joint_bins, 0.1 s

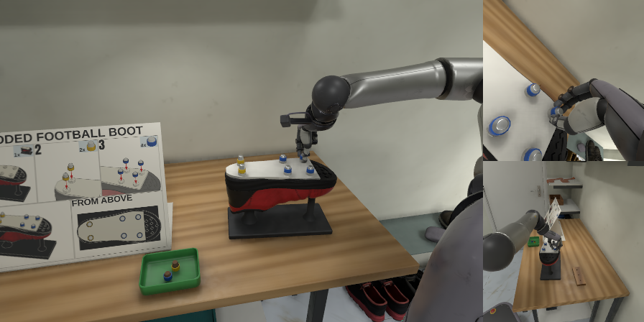R joints 147 63 41 122 -106 -83 95, 463 -259 184, 0 1 -100, 74 -67 -1, 10, tips 12 28 104, 20 51 105, 5 51 105, -9 36 47. Torso joints 710. Base. Camera 101 304 510, 64 -61 -47, -70 -72 0

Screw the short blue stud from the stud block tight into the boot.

122 113 129 114 144 115 159 0 128 128 128 128 128 128 128 128 128 128 128 128 128 128 128 128
